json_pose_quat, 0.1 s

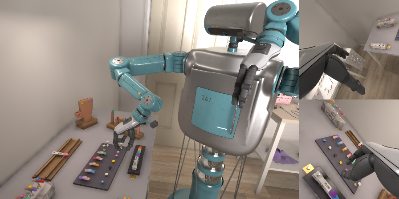R 451 -232 80, 0 0 -100, 73 -69 0, 11, tips 15 28 124, 15 65 125, 7 43 74. L 385 139 393, 0 0 -100, -100 0 0, 96, tips 15 12 123, 21 -106 124, 4 -106 125. Base. Camera 900 227 532, -74 -57 -35, -63 77 7
{"right": {"position": [0.451, -0.232, 0.080], "rotation": [0.001, -0.918, -0.396, -0.001], "gripper": 0.011, "thumb": [0.015, 0.028, 0.124], "index": [0.015, 0.065, 0.125], "middle": [0.007, 0.043, 0.074]}, "left": {"position": [0.385, 0.139, 0.393], "rotation": [0.001, 0.707, -0.707, -0.001], "gripper": 0.096, "thumb": [0.015, 0.012, 0.123], "index": [0.021, -0.106, 0.124], "middle": [0.004, -0.106, 0.125]}, "base": [0.000, 0.000, 0.000]}

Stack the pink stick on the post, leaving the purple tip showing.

{"right": {"position": [0.470, -0.259, 0.081], "rotation": [0.001, -0.883, -0.470, -0.001], "middle": [0.007, 0.043, 0.075]}}
